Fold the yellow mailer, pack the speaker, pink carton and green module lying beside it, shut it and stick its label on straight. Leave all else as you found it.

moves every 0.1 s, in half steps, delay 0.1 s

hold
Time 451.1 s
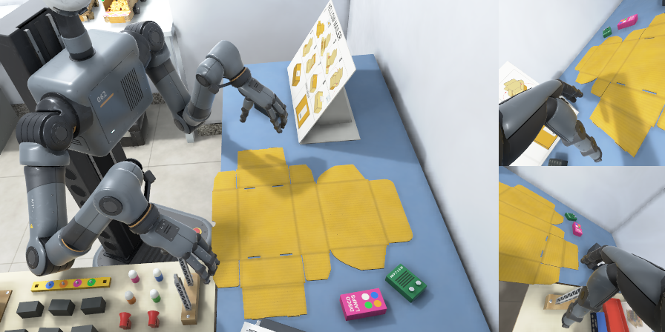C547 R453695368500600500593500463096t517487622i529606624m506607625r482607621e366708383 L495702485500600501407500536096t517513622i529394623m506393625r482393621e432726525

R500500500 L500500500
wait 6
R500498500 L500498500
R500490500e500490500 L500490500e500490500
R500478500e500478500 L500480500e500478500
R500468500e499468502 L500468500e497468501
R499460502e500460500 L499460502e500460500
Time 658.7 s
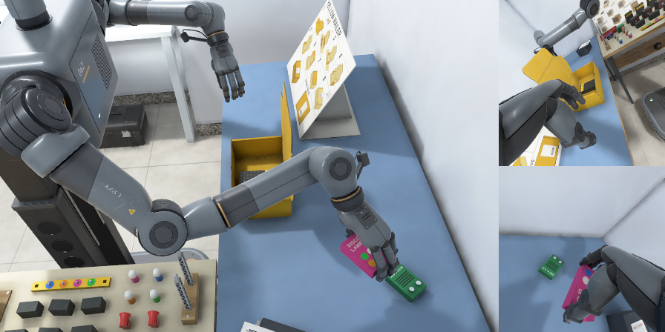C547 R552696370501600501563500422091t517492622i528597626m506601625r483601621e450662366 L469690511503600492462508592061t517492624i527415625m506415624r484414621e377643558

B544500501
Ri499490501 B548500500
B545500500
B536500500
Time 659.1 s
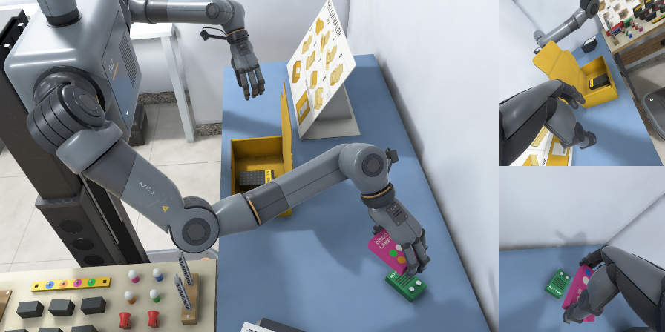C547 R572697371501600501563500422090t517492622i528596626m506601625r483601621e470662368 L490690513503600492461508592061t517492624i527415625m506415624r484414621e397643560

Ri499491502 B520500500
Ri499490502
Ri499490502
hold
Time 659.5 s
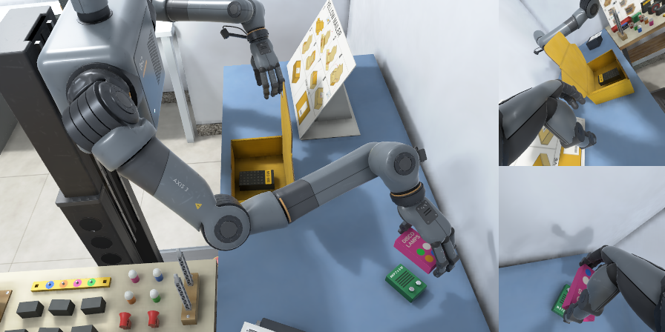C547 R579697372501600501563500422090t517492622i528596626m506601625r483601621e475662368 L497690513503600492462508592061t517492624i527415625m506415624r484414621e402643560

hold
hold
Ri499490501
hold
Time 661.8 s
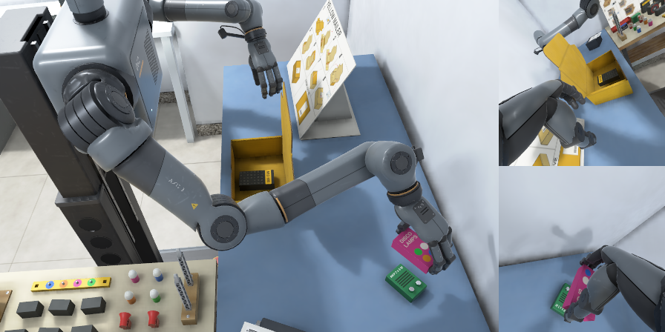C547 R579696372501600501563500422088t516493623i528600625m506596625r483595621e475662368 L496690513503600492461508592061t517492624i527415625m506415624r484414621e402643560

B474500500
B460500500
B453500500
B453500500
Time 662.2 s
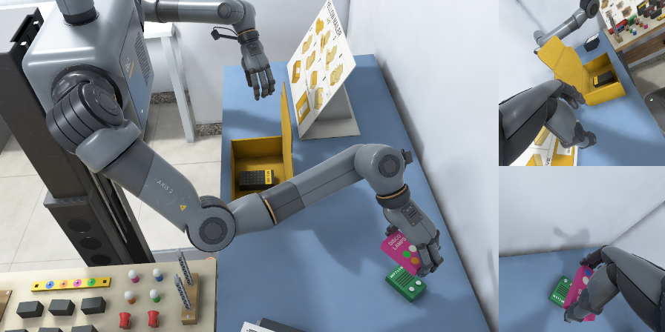C547 R567697371500600501563500422088t516493623i528600625m506596625r483595621e460662367 L485690512502600492462508592061t517492624i527415625m506415624r484414621e387643559

B459500500
Rt504523502 B473500500
B489500500
hold
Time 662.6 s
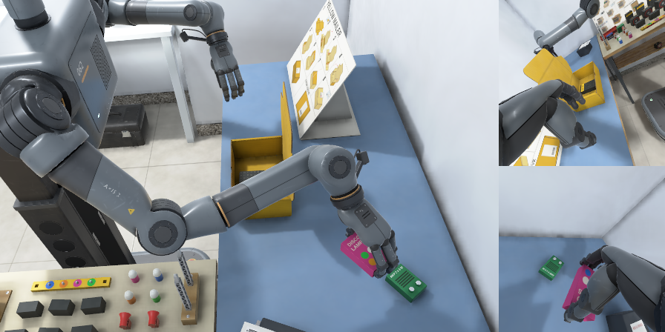C547 R550696370502600501563500422088t517493623i528600625m506596625r483595621e447662366 L467689511504600492461509592061t517492624i527415625m506415624r484414621e374643558

Ri498487502r500499500
hold
hold
hold
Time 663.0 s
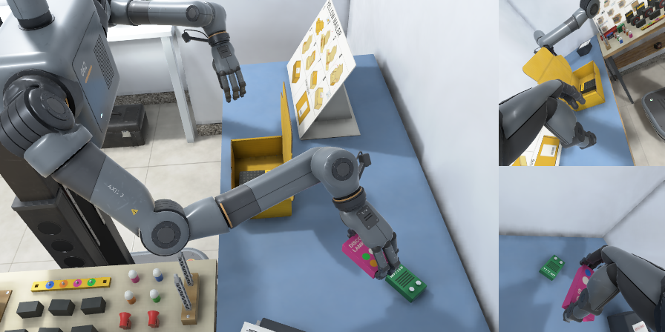C547 R551697370501600501563500422088t517493623i528600625m506596625r483595621e448662366 L469690511503600492461508592061t517492624i527415625m506415624r484414621e375643558

hold
hold
R463486515500486500500t501522502i498487502
R423470528500472500500
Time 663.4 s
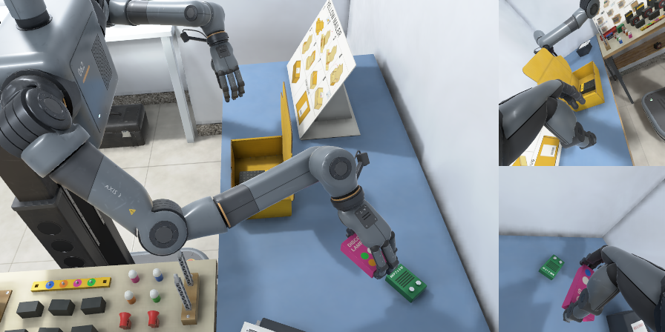C547 R550696370501600501564500423088t517493623i528600625m506596625r483595621e445664365 L469690511503600492461508592061t517492624i527415625m506415624r484414621e374643558

R404464530500468500500
R406464531499468502500
R410466533499468502500e436520468
R413468535501468503500e438514467
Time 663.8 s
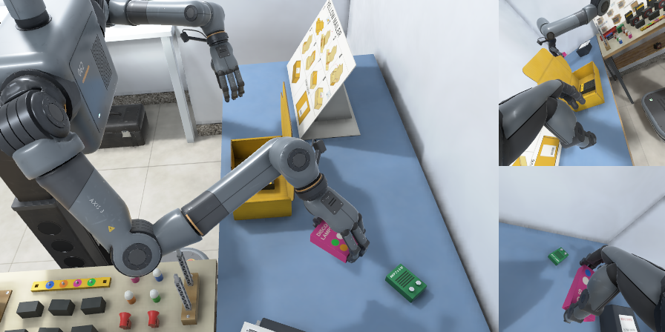C547 R530688377502600500581499441088t516493623i528600626m506595625r483595621e429671357 L468690511503600492462508592061t517492624i527415625m506415624r484414621e374643558

R414472537501468503500
R412472541499468502500t503523503i498488502
R417478550499468502500
R423484560501468503500
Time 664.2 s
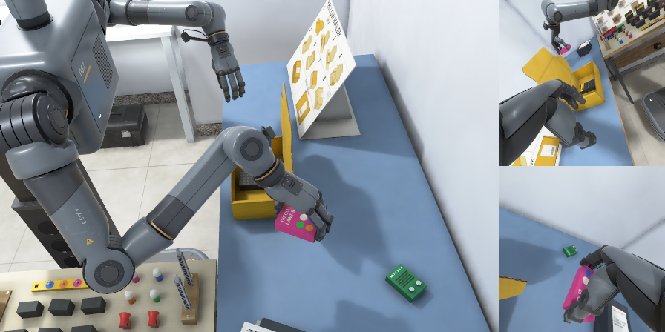C547 R511682386502600500592499462088t516493623i528600626m506595625r483595621e417673352 L469690511503600492462508592061t517492624i527415625m506415624r484414621e375643558

R429492570500468504500
R435498575501470503500
R443506579501472503500e486504502
R453514580499474502500e496502504
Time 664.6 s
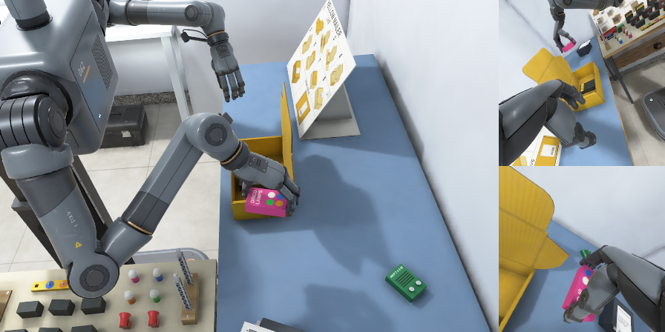C547 R496680401501600501599499484088t516493623i528600626m506595625r483595621e411674352 L469690511503600492461508592061t517492624i527415625m506415624r484414621e374643558

R469524580500478500500e504506513
R481534582502484501500e512510524
R497544581501488503500
R508552582502490501500
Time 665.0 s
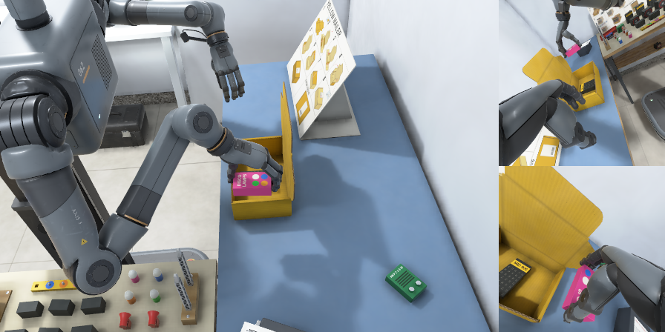C547 R490686419500600500600500499088t516493623i528600626m506595625r483595621e414676357 L469690511503600492461508592061t517492624i527415625m506415624r484414621e374643558

R511558575500492500500
R509560567500492500500
R508564551
R505570534503498499500
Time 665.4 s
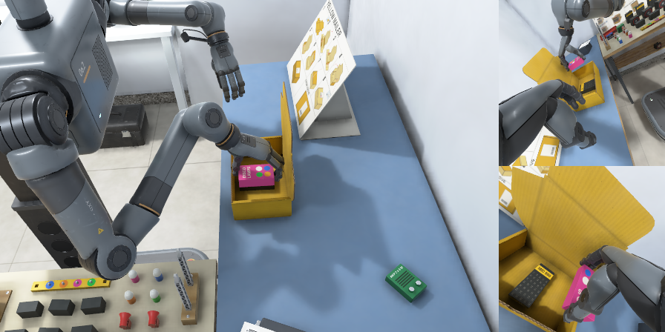C547 R492699435500600499600500505088t516493623i528600626m506595625r483595621e417678364 L469690511503600492461508592061t517492624i527415625m506415624r484414621e374643558

R502572519503498499500t504522503i498487502
R499574506e489500495
R500572500500500500500e492498494
R501566498
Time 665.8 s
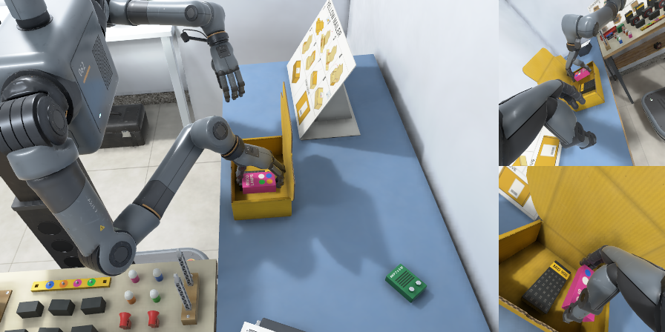C547 R493716439500600500600500506089t518492623i528599626m506595625r483594621e415678365 L469690511503600492461508592061t517492624i527415625m506415624r484414621e374643558

R500550500
R500536500t501517503i498490502r500501500
R498518499t500506501i499497501r500501500
R498506499t500499500i500501500m500501500
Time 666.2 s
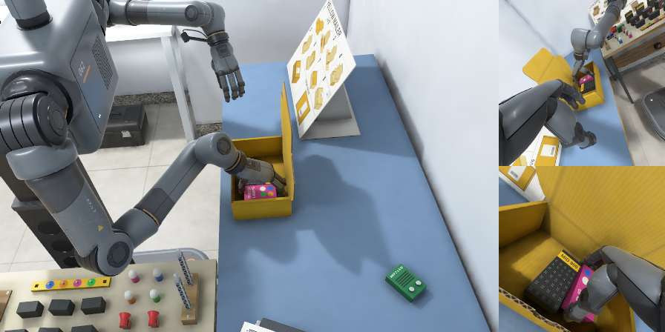C547 R493725439500600500600500506089t517491623i528599626m506595625r483595621e413679365 L469690511503600492461508592061t517492624i527415625m506415624r484414621e374643558

Ri500502499m500502500r500501500
Rt501499500i500502499m500502500r500502500
Rt501499500i500502499m500503500r500503500
Rt501498500m500504500r500504500
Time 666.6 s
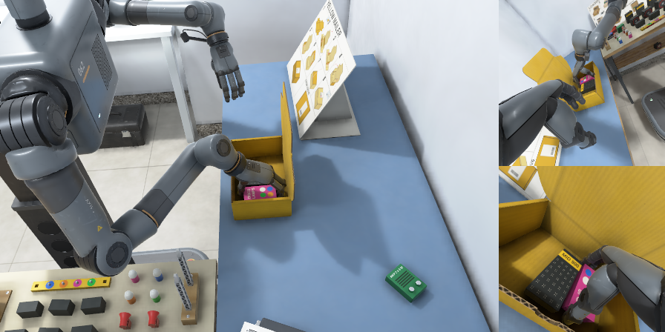C547 R493726439500600500600500506095t517488622i529601625m506597625r483597621e413679365 L469690511503600492461508592061t517492624i527415625m506415624r484414621e374643558

Ri500503499
hold
hold
Ri500503499
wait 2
Rt500501500i500501500
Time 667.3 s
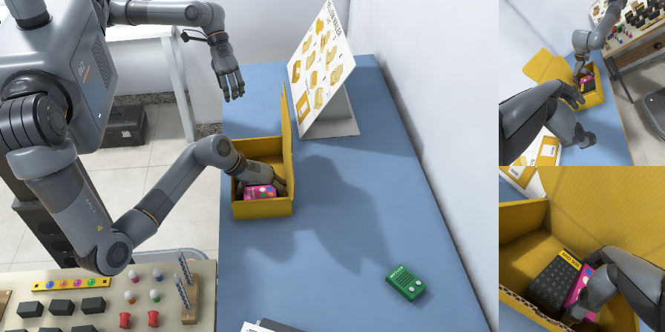C547 R493726439500600500600500506096t518486622i529604624m506601625r483600621e413679365 L469690511503600492461508592061t517492624i527415625m506415624r484414621e374643558

R500496500t500502500i500499500
R500478500i500499500
R501458498t499500500i500499500m500502500r500502500
R501444498t499500501m500504500r500505500
R500444500t499501501i500501500
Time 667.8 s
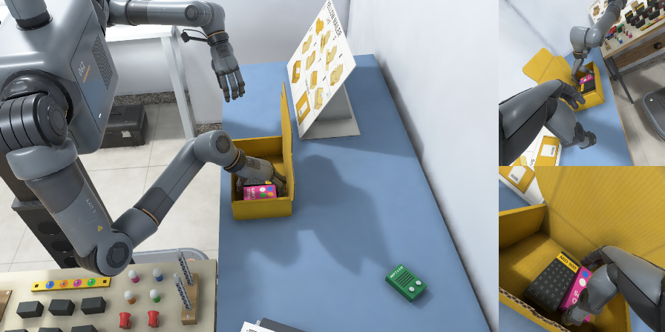C547 R493720439500600500600500506096t518487622i529603624m506602625r483601621e414678365 L469690511503600492461508592061t517492624i527415625m506415624r484414621e374643558

R499464502
hold
Rt500501500
hold
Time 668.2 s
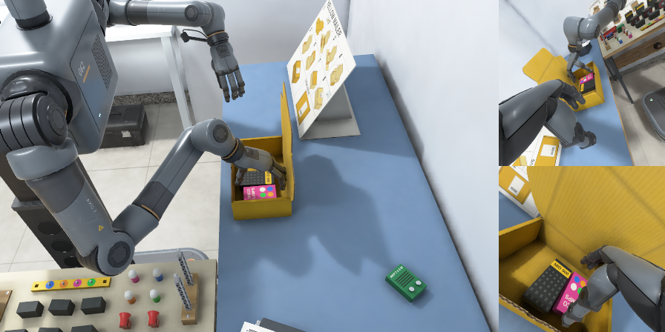C547 R493713439500600500600500506096t517489622i529604624m506605625r482604621e414678365 L469690511503600492461508592061t517492624i527415625m506415624r484414621e374643558

R501492498i500499500m500499499r500499500
R500460491t500501501e509496491
R498428481500502500500m500499500r500499500e513494488
R495418466500504500500e505494485
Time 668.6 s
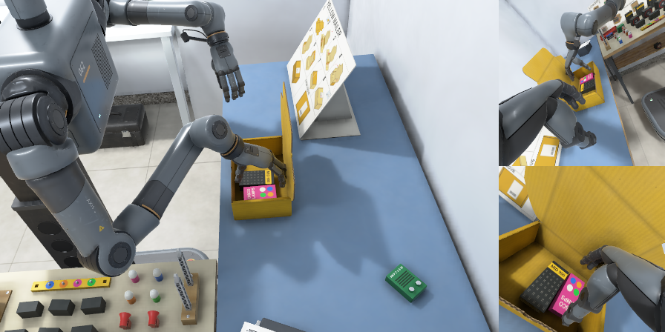C547 R493705437500600500600500506096t517489623i529603624m506603624r482604621e416678364 L469690511503600492461508592061t517492624i527415625m506415624r484414621e374643558

R491426451500504500500
R490432435500506500500
R490436426499508502500
R491440424499508502500
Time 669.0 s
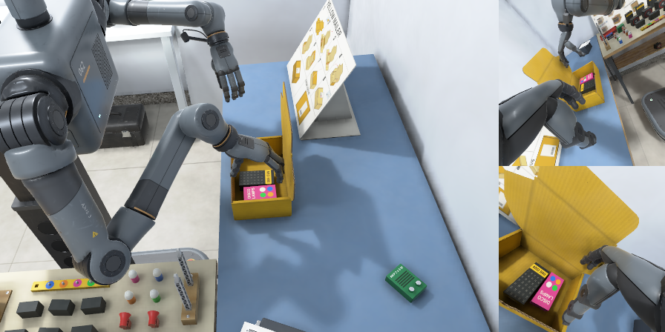C547 R491691425500600501600500502096t517490623i529603624m506603625r482603621e414677359 L469690511503600492461508592061t517492624i527415625m506415624r484414621e374643558

R497446425498508499500
R509456424498512499500
R522466424499516502500
R539480426499518502500e511490483
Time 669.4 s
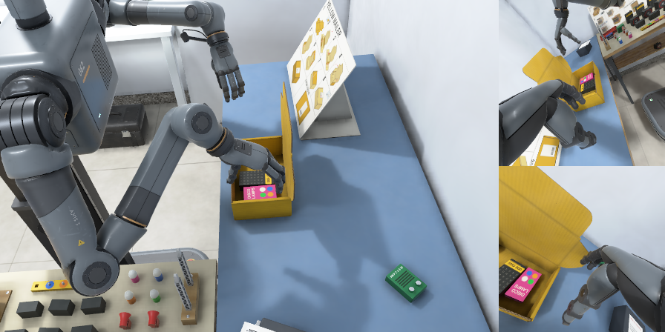C547 R492679406500600501600500492096t517490623i529603624m506603625r482603621e411674353 L469690511503600492461508592061t517492624i527415625m506415624r484414621e374643558

R553490426498522499500
R562496426498524499500
R565502428500524500500
R570512437500526500500
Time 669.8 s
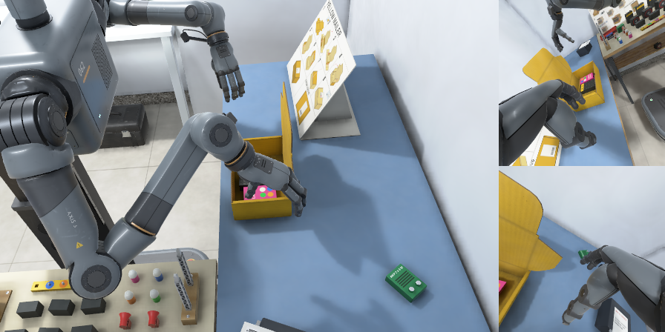C547 R505678390499600501597501475096t517491623i529603624m506603625r482603621e416672351 L469690511503600492461508592061t517492624i527415625m506415624r484414621e374643558

R573520445498530499500
R576530455498532499500
R581538463498532499500
R581542467499532497500e553488520
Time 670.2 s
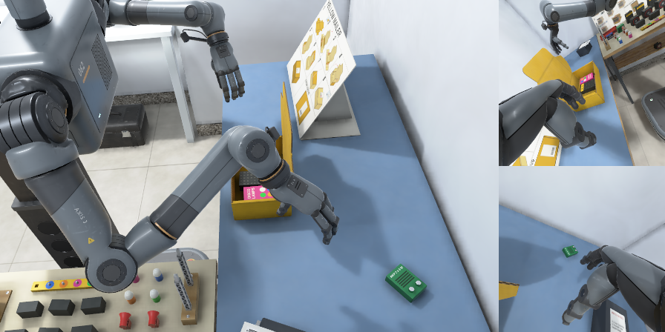C547 R522684380499600501588501453096t517491623i529603624m506603625r482603621e426671355 L469690511503600492461508592061t517492624i527415625m506415624r484414621e374643558

R582546470499534497500
R584548471499534497500
R583546472498534499500
R583546472498534499500
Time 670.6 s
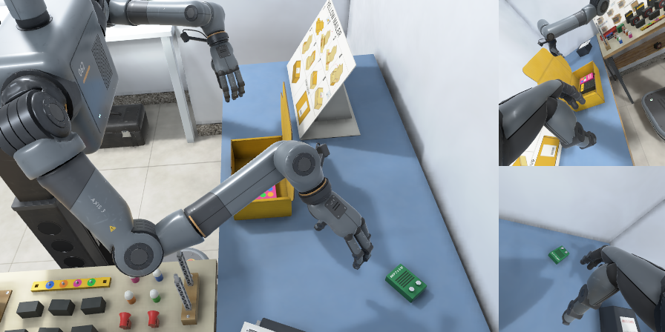C547 R541695373498600501573502432096t517491623i529603624m506603625r482603621e439667362 L469690511503600492461508592061t517492624i527415625m506415624r484414621e374643558

R578542474497530496500
R548526484497518496500
hold
hold
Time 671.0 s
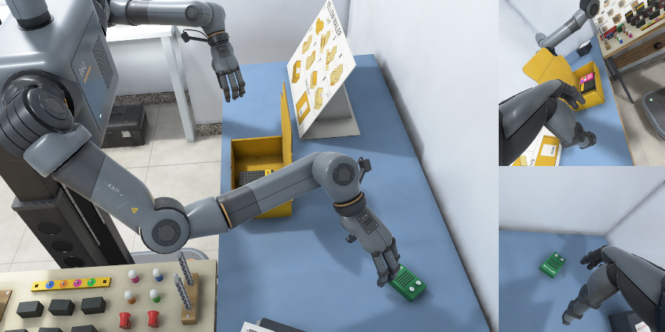C547 R552701369499600500562501422096t517491623i529603624m506603625r482603621e448662368 L469690511503600492461508592061t517492624i527415625m506415624r484414621e374643558

hold
B501500500
B509500500
B524500500
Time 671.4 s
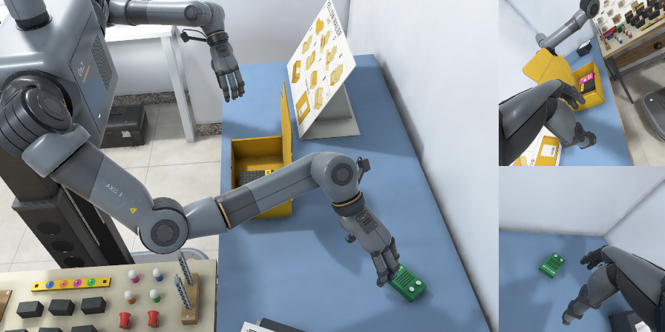C547 R551700369500600500563500422096t517491623i529603624m506603625r482603621e448662368 L469690511503600492462508592061t517492624i527415625m506415624r484414621e375643558

B539500500
B548500500
B549500500
B542500500
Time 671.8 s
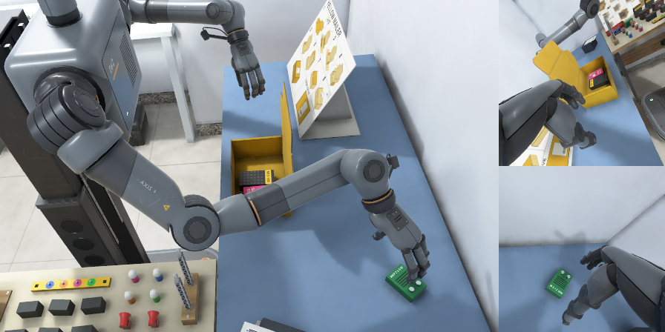C547 R570701370500600500563500422096t517491623i529603624m506603625r482603621e463662369 L487690512503600492461508592061t517492624i527415625m506415624r484414621e390643559

B529500500
hold
hold
hold
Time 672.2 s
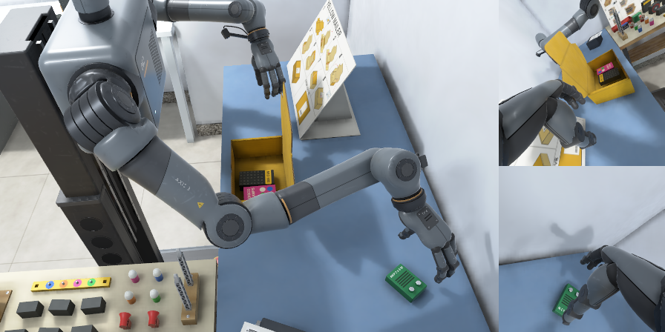C547 R580701371499600500563500422096t517491623i529603624m506603625r482603621e476662369 L498690513502600492462508592061t517492624i527415625m506415624r484414621e403643560

hold
hold
hold
hold
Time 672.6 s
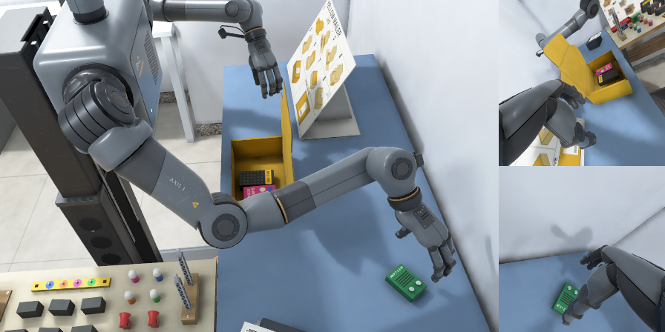C547 R580701371500600500563500422096t517491623i529603624m506603625r482603621e476662369 L497690513503600492461508592061t517492624i527415625m506415624r484414621e402643560

hold
R488536492500502500500
R486578484500504500500
R489592486
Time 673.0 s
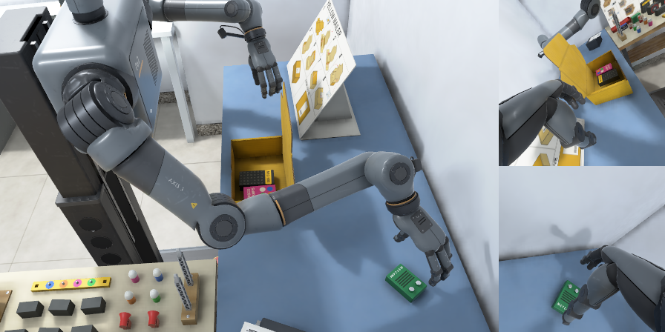C547 R577709369500600500561500421096t517491623i529603624m506603625r482603621e474664369 L496690513503600492461508592061t517492624i527415625m506415624r484414621e402643560

R494582490501502498500
R494572495
R496558498
R500530500
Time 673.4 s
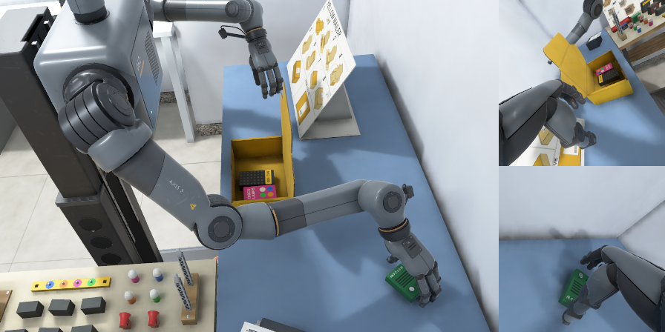C547 R576724368500600500561500420096t517491623i529603624m506603625r482603621e472666371 L497690513503600492461508592061t517492624i527415625m506415624r484414621e402643560

R500510500
hold
Rt499503501i500495501m500498500r500497500
Rt499508501i499490501m500492500r501491500
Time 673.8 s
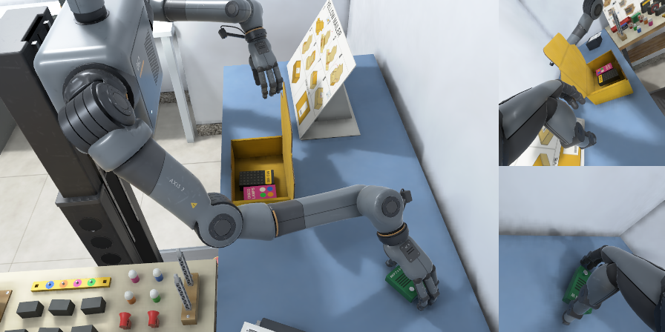C547 R577726368500600500561500421096t517491623i529603624m506603625r482603621e472666372 L497690513503600492461508592061t517492624i527415625m506415624r484414621e402643560

Rt500511500i499487500m500488500r501488500
Rt500510500i499490500m500488500r501488500
Rt500509500i499490500m500488500r501488500
Rt500501500i500499500m500501500r500495500
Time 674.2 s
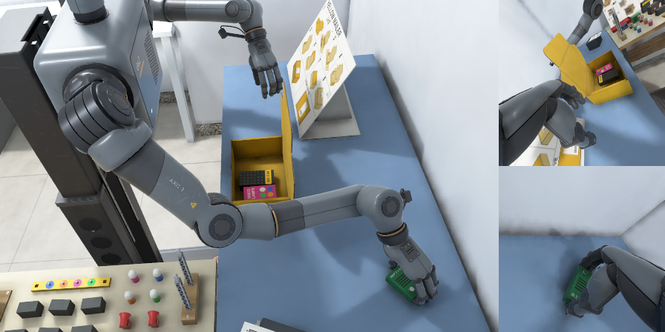C547 R577726368500600500561500421072t517501624i527589625m506589625r484589621e472666372 L497690513503600492461508592061t517492624i527415625m506415624r484414621e402643560

Rt500510501i500496500m500501500r500499500
Rt501520501i500493500m500500499r500499500
Rt501522500i499491500m500496499
Ri499488500m500495500
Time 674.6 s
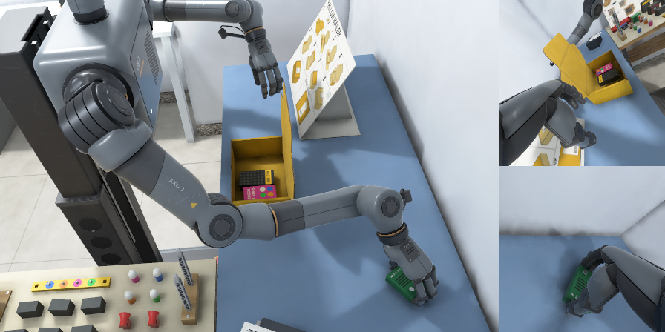C547 R577726368500600500561500421070t517503624i527589625m506590624r484589621e472666372 L496690513503600492461508592061t517492624i527415625m506415624r484414621e402643560

hold
Rm500495500
hold
R500494500
R500474500
R500450500
R500428500
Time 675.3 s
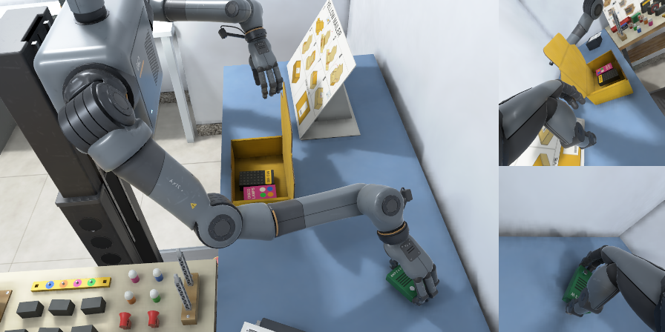C547 R577722368500600500561500420070t517503624i527589625m506590625r484590621e472666371 L497690513503600492461508592061t517492624i527415625m506415624r484414621e402643560

R500416500e503492481
R500406500e507488481
R500406500e511488487
R500440500e510490494
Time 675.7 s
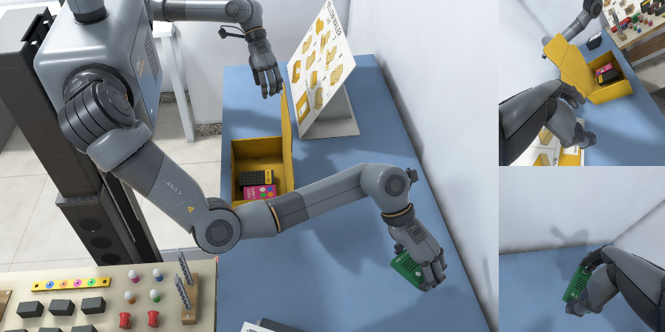C547 R577706368501600500561500421070t517503624i527589625m506590625r484590621e472665368 L496690513503600492461508592061t517492624i527415625m506415624r484414621e402643560

hold
hold
hold
hold
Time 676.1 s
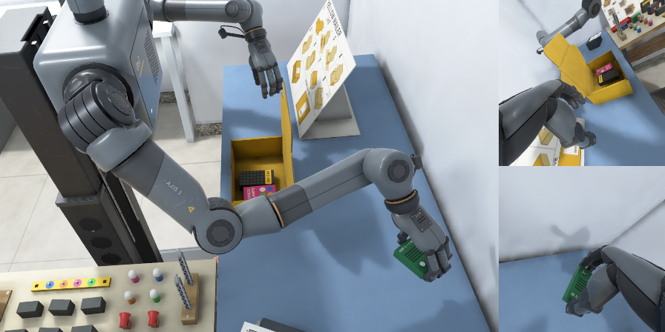C547 R577699368500600500561500421070t517503624i527589625m506590625r484590621e473663367 L497690513503600492461508592061t517492624i527415625m506415624r484414621e402643560

hold
B496500500
B484500500
B468500500
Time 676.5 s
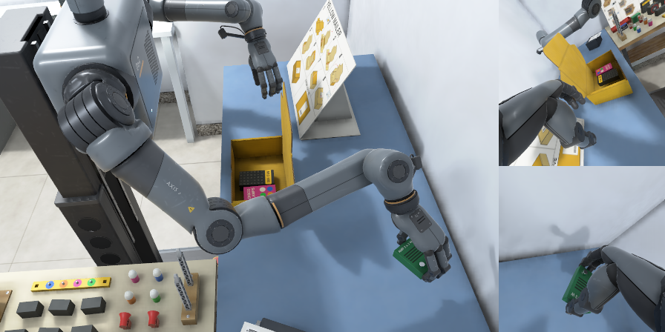C547 R575700368500600500561500421070t517503624i527589625m506590625r484590621e471663367 L495690513502600492461508592061t517492624i527415625m506415624r484414621e399643560

B457500501
R485488499 B452500501
B454500501
B464500501
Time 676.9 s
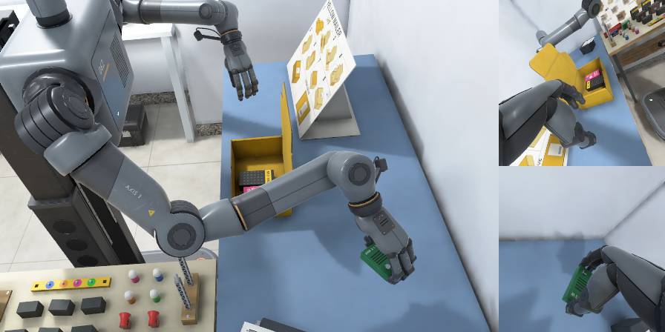C547 R553698367501600500561500421070t517503624i527589625m506590625r484590621e451663366 L473689512504600492461508592061t517492624i527415625m506415624r484414621e379643558

B480500500
hold
hold
Rt500519500
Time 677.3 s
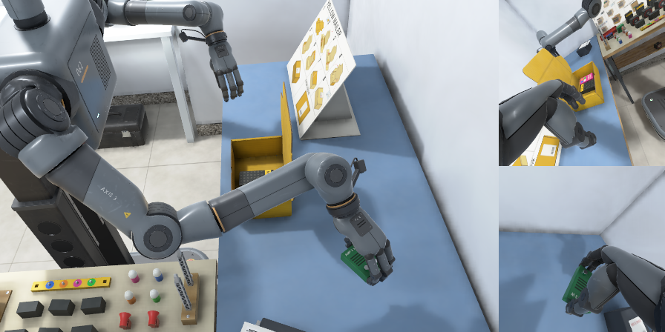C547 R549698367501600500561500421070t517503624i527589625m506590625r484590621e446663365 L468690511503600492461508592061t517492624i527415625m506415624r484414621e374643558

hold
hold
hold
hold
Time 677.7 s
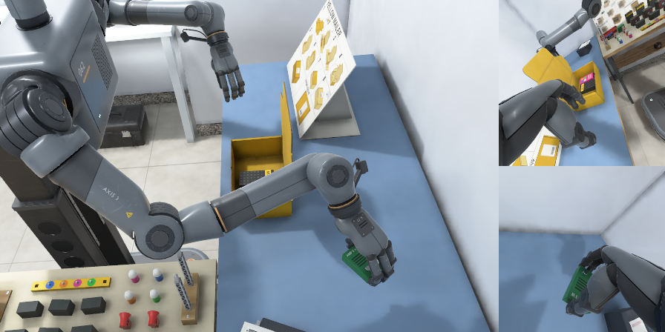C547 R549698366501600500561500421070t517503624i527589625m506590625r484590621e446663365 L468690511503600492461508592061t517492624i527415625m506415624r484414621e375643558

hold
R464484518500486500500
R423464537500470500500
R407456543500466500500
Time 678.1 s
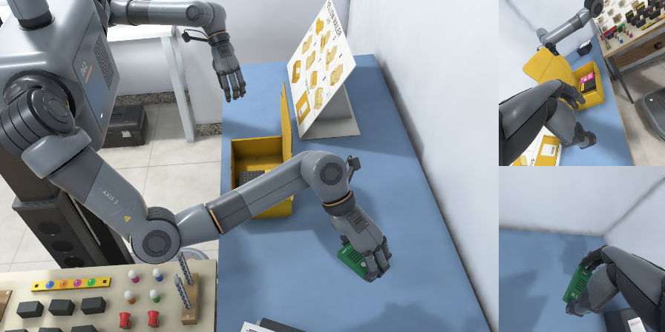C547 R542695370501600500569500428070t517503624i527589625m506590625r484590621e439667362 L469690511503600492461508592061t517492624i527415625m506415624r484414621e375643558

R408456541500466500500
R412460541501466503500
R413462544501464503500e443512471
R416464547499466502500e446508473
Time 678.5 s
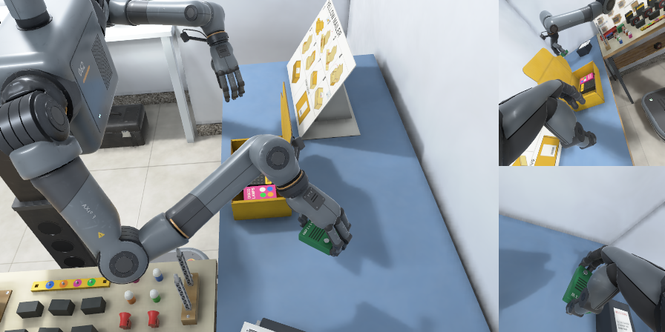C547 R522686380501600500586499448070t517503624i527589625m506590625r484590621e424672356 L469690511503600492461508592061t517492624i527415625m506415624r484414621e375643558

R416468552499466502500e454506481
R419476558501466503500
R424484567501466503500
R431492575501468503500
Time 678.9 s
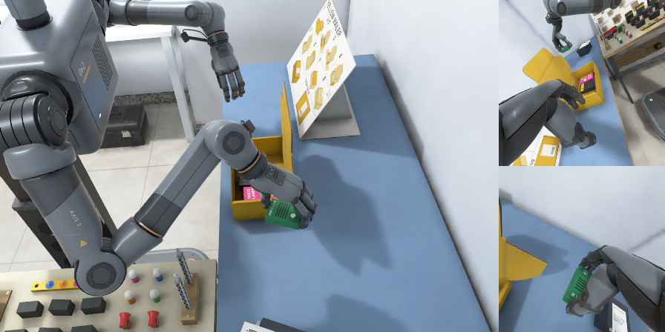C547 R506681390501600500595499468070t517503624i527589625m506590625r484590621e416673353 L469690511503600492461508592061t517492624i527415625m506415624r484414621e375643558

R437498580501470503500
R444504586499472502500
R453510588499476502500
R470516590502482501500
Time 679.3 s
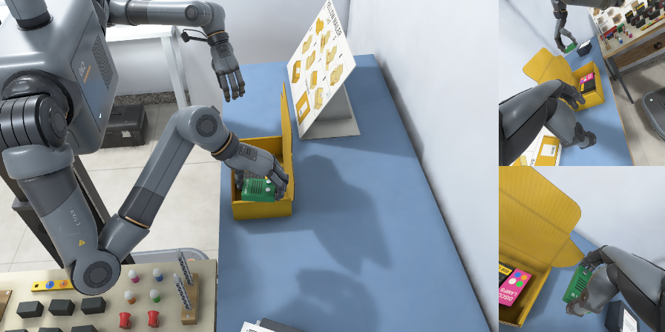C547 R493681408500600499600500490070t517503624i527589625m506590625r484590621e411675354 L469690511503600492461508592061t517492624i527415625m506415624r484414621e375643558

R485522593502486501500e526508533
R496528597502490501500e537508543
R504532598502494501500e537508552
R506532599500496500500
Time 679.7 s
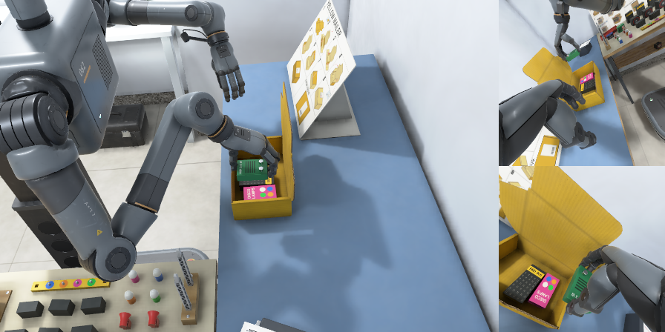C547 R490687429500600500600500499070t517503624i527589625m506590625r484590621e417677362 L469690511503600492461508592061t517492624i527415625m506415624r484414621e375643558

R504530598500496500500
R504530598502494501500t502519500r500497500
R504532598503494499500e542492550
R503536593501496498500e563478530
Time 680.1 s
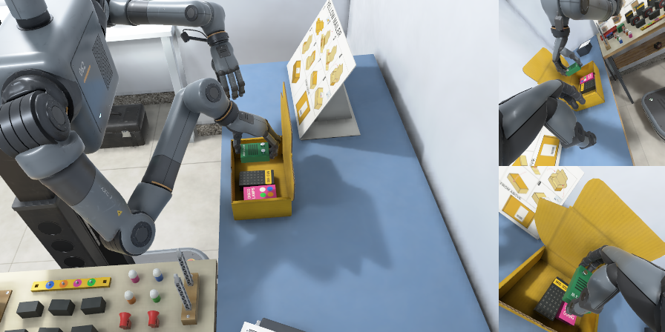C547 R491695454499600500600501504070t517503624i527589625m506590625r484590621e427677378 L469690512503600492461508592061t517492624i527415625m506415624r484414621e375643558

R503540582500496500500e558476527
R504550563e529486528
R502558546502498501500e506498523
R501566525e494504508
